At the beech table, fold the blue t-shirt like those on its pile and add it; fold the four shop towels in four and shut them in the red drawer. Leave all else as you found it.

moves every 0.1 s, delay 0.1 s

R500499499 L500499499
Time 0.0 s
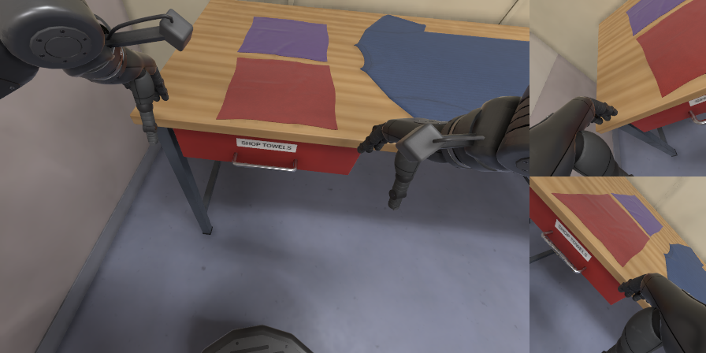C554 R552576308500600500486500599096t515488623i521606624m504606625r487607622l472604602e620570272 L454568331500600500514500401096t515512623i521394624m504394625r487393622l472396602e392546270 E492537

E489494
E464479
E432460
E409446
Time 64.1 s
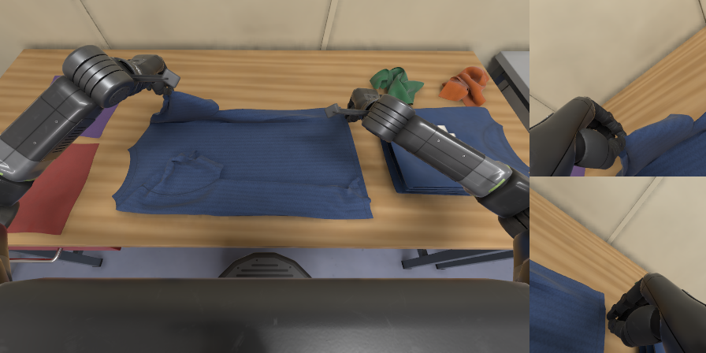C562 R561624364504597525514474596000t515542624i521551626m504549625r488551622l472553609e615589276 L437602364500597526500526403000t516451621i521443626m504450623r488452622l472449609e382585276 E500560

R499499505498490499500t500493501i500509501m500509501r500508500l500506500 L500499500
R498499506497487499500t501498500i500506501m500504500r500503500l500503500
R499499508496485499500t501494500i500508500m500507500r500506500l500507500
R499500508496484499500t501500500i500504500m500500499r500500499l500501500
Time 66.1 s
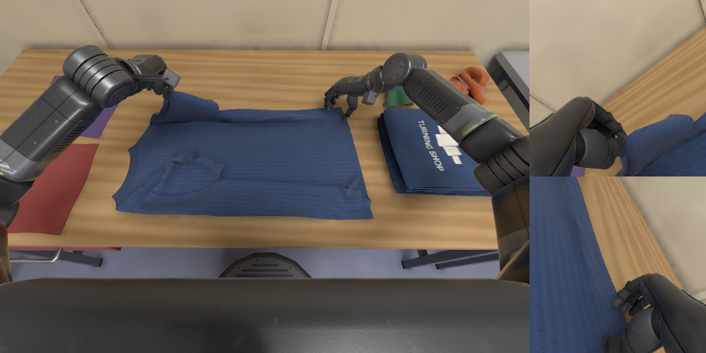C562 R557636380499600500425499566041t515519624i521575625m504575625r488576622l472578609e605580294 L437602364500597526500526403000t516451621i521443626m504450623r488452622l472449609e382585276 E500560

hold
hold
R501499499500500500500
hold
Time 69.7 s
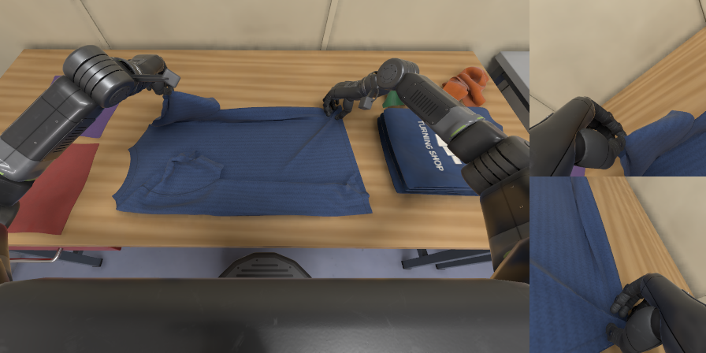C562 R556640382499600501423499564016t516534623i521563624m504566624r488562622l473564609e602583296 L437602365500597526500526403000t516451621i521443626m504450623r488452622l472449609e382585277 E500560

Ri500506501r500507500l500507500
Rt500492502m499504501
R501504498t500492501i500505501
Rt500491501
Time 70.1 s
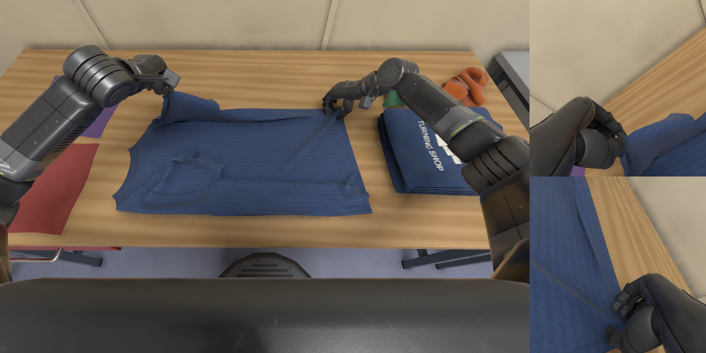C562 R556640382499600501423499564024t515529624i521568625m504568625r488569622l472571609e602583296 L437602365500597526500526403000t516451621i521443626m504450623r488452622l472449609e382585277 E500560

Rt500491501m500502501
R501504498t500501500i500499500m501500500r500495500l500495500
Rt501508499i500496499m500498499r500494500l500494500
Rt501516497i500492498m500496499
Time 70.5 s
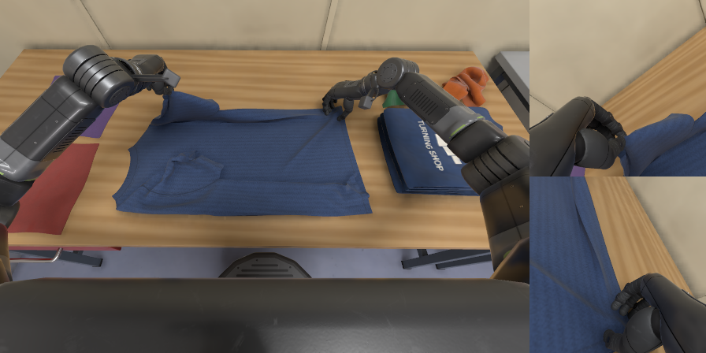C562 R556640382500600501423499564028t515525624i521569625m504569625r488567622l472569609e602582296 L437602365500597526500526403000t516451621i521443626m504450623r488452622l472449609e382585277 E500560

Rt502519495i500490498m500495499
R500503498t501517495i500491498m500496499r500499500l500499500
Ri500493498m500496499r500498500l500498500
R500502499t500507498i500494499m500497500r500497500l500497500
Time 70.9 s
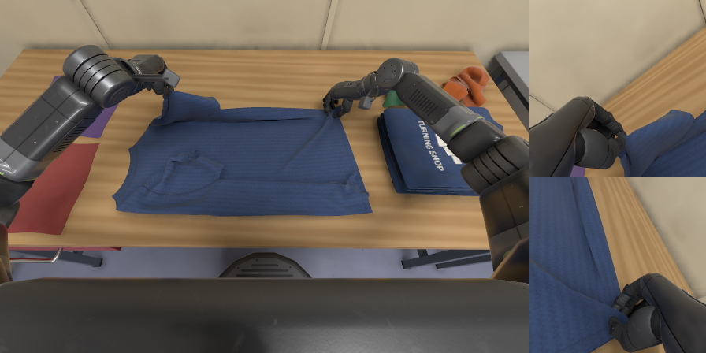C562 R556640381500600501423499564003t516544620i521560624m504564624r488563622l472565609e602583296 L437602365500597526500526403000t516451621i521443626m504450623r488452622l472449609e382585276 E500560

R500503499m500497500r500497500l500497500
Rt500505498r500497500l500497500
Rt500503499i499496499m500498500r500497500l500497500
R501504498t500506498i499495499m500497500
hold
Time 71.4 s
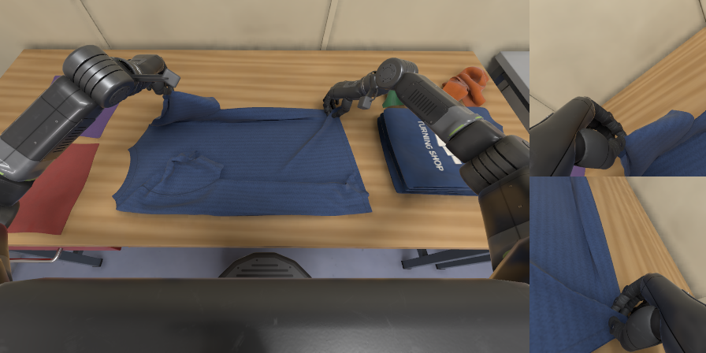C562 R556640382499600501423499564001t516543621i520558624m504560624r488558622l472560609e601583296 L437602365500597526500526403000t516451621i521443626m504450623r488452622l472449609e382585277 E500560

Rt501509496i500493498m500497499r500499500l500499500
R501504499t501511496i500493498m500496499r500498500l500499500
hold
Ri500493498
Rt501512496i500492498l500499500
R500504499r500499500l500498500
Rt501512495i499492497m501496499
Rt501513495i499491497m501495499r500498500
Rl501499500
R501503498
Rt501514494m500495498l500499500
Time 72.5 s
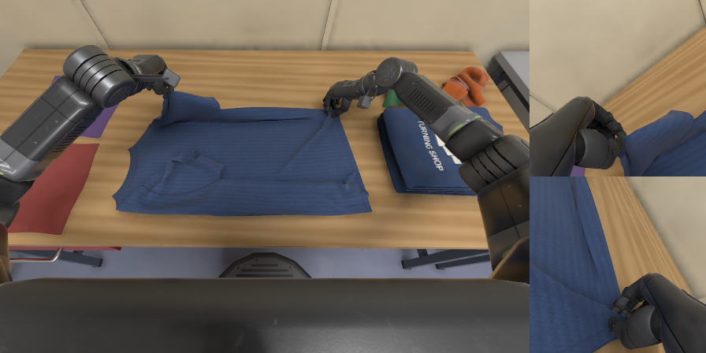C562 R556640382499600501423499564000t516543622i521557625m504559625r488555622l473557609e601583296 L437602365500597526500526403000t516451621i521443626m504450623r488452622l472449609e382585277 E500560

Rr500499500l500499500
Ri500490496
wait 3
R501501498
R501497498
R503494497500500499500
R504490497501500499500 L500499500
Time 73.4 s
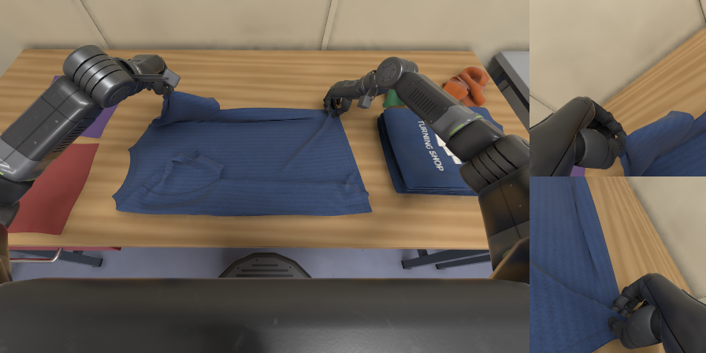C562 R556640382500600500423499564000t517543622i522557625m504559625r488554622l473556609e601582296 L437602365500597526500526403000t516451621i521443626m504450623r488452622l472449609e382585276 E500560

R505487496
R505485494502500500500
R506484491503500500500
R506483487504500500500 L501500497
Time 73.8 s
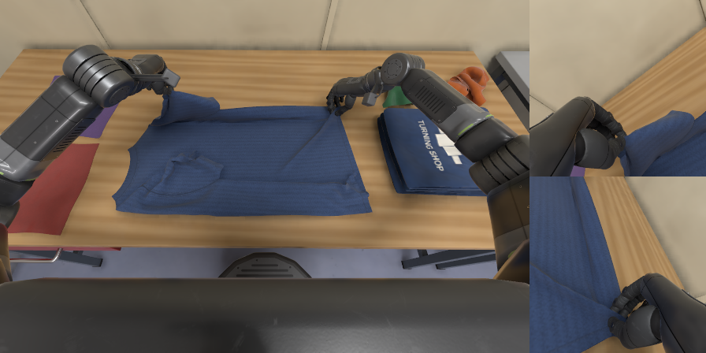C562 R558636380501600502423499564000t517543622i522557625m504559625r488554622l473556609e604581294 L437602365500597526500526403000t516451621i521443626m504450623r488452622l472449609e382585276 E500560

R506482482504500500500 L501500494
R506482477505500500500 L500500490
R504485476506500500500 L499500486
R502490477506500500500 L500500484501500500500
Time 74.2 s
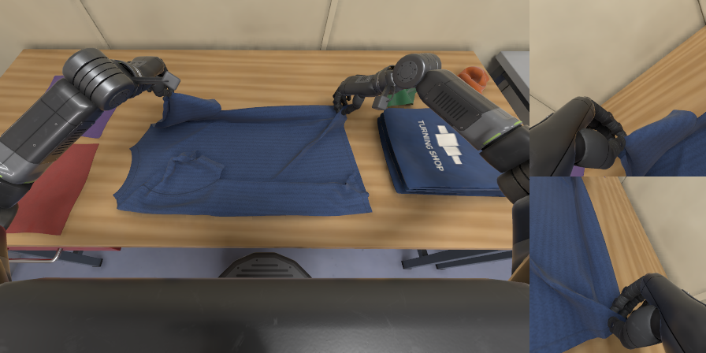C562 R559630375501600507423496564000t517543622i522558625m504559625r488554622l473556609e613579287 L437603363500597526500526403000t516451621i521443626m504450623r488452622l472449609e382585275 E500560

R501495479505500501500 L500502482502500500500
R501498482504500501500 L500504480502500500500
R501500484504500500500 L499507476503500500500e488496481
R500500486504500500500 L500509474503500500500e487495478
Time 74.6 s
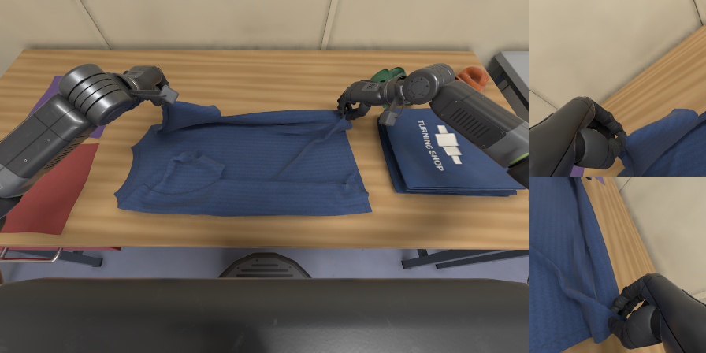C562 R560626366500599516423490563000t517543622i522558625m504559625r488554622l473556609e620577279 L437604356500596528500528404000t516451621i521443626m504450623r488452622l472449609e379585270 E500560

R500500486504500500500 L500511472503500500500
R501500487505500500500 L500511472503500500500
R500500487505500500500 L500513474503500500500
R500500487504499500500 L500513477503500500500
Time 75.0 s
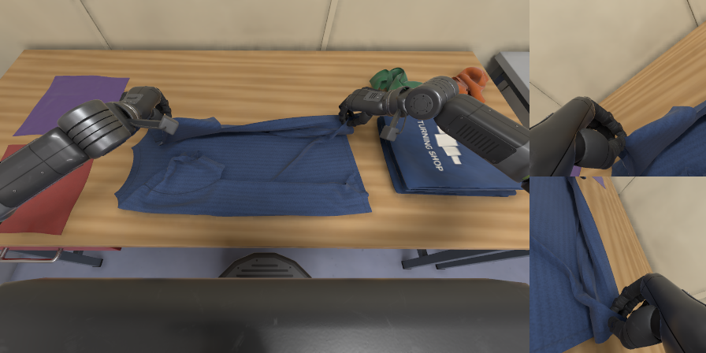C562 R561627362500598521423487563000t517543622i522558625m504559625r488554622l473556609e623577273 L437608347500595531500531405000t516451621i521443626m504450623r488452622l472449609e374584261 E500560

R500501488503499500500 L500514479
R500503488503500500500 L500515480
R500504489503500500500 L500517482
R500505489503500500500 L500518483
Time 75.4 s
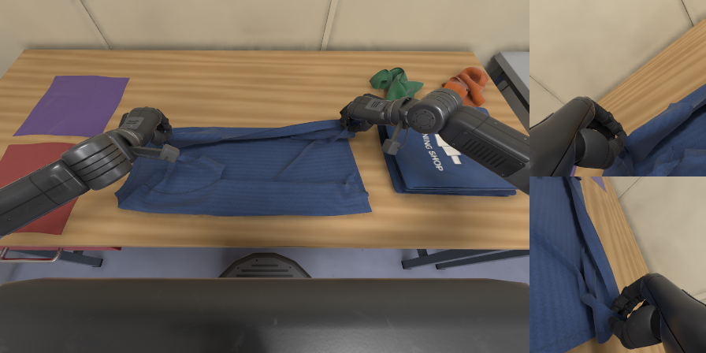C562 R561627357500596527423483561000t517543622i522558625m504559625r488554622l473556609e626576269 L437614337500594535500535406000t516451621i521443626m504450623r488452622l472449609e371583254 E500560

R500505490503500500500 L500519484
R500506490502500500500 L500519486
R500505492502500500500 L500518488
R500505493 L499516491
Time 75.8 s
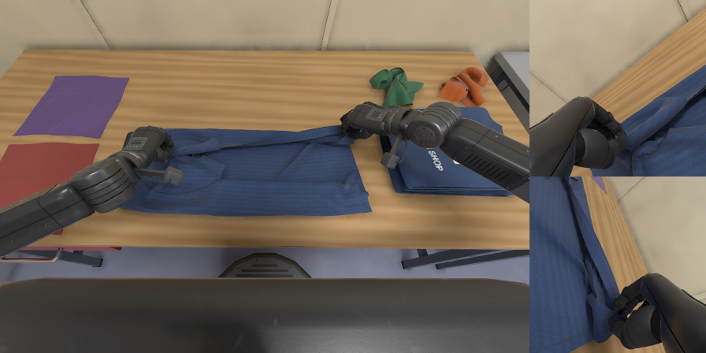C562 R561630353500595531423481561000t517543622i522558625m504559625r488554622l473556609e628576265 L437622331500594535500535406000t516451621i521443626m504450623r488452622l472449609e370583248 E500560

R500504495501500500500 L500513493
R500504496501500500500 L500510495
R500502498 L500507497
R501501498501500500500 L500504498
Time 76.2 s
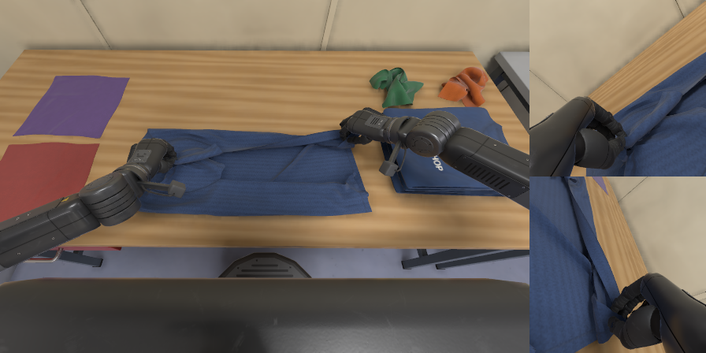C562 R561632351500594533423479560000t517543622i522558625m504559625r488554622l473556609e628576263 L437627328500594535500535406000t516451621i521443626m504450623r488452622l472449609e371584246 E500560

hold
R500500500
hold
hold
hold
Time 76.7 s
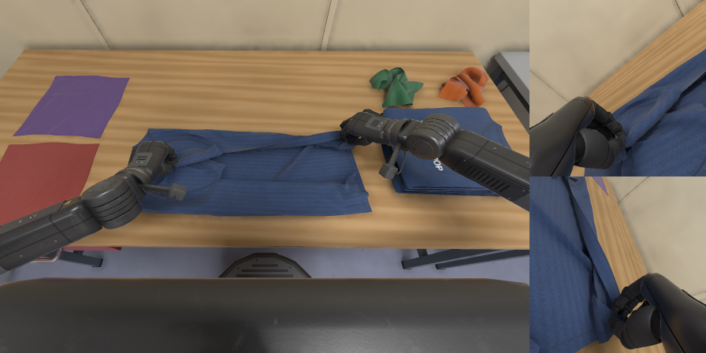C562 R561632350500594534423479560000t517543622i522558625m504559625r488554622l473556609e628576262 L437628327500594534500534406000t516451621i521443626m504450623r488452622l472449609e371585245 E500560

hold
hold
R500500501 L499500501
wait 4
L500498501
R501499501499500500500 L501496502
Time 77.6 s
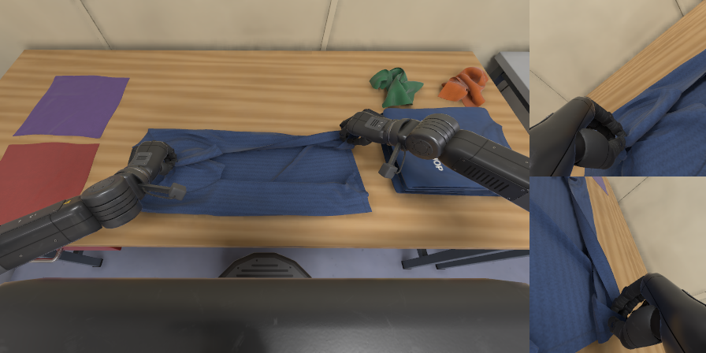C562 R561632350500594534423479560000t517543622i522558625m504559625r488554622l473556609e628576262 L437629327500594534500534406000t516451621i521443626m504450623r488452622l472449609e371585245 E500560

R501498503 L501492504
R500496505498500499500 L500488506
R500496507497500499500 L500484510499500500500
R500495510497500500500 L500480513
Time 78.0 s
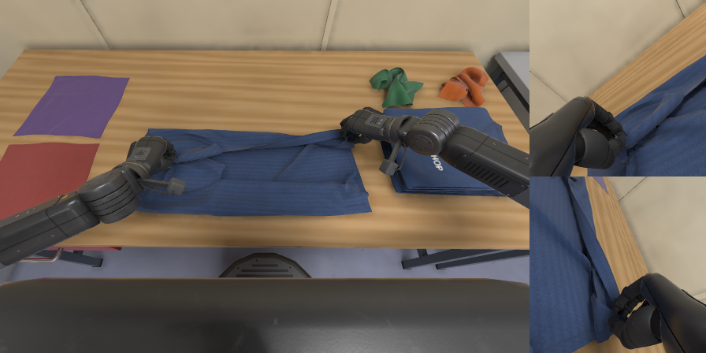C562 R561631352501595532423480560000t517543622i522558625m504559625r488554622l473556609e628576263 L437625329500594534500534406000t516451621i521443626m504450623r488452622l472449609e371584246 E500560

R500495512497500500500e497498512 L500477517499500500500e500495517
R499494514497500500500 L500476519499500500500
R500496515496500500500 L500477522498500500500
R500497515496500501500 L500479523
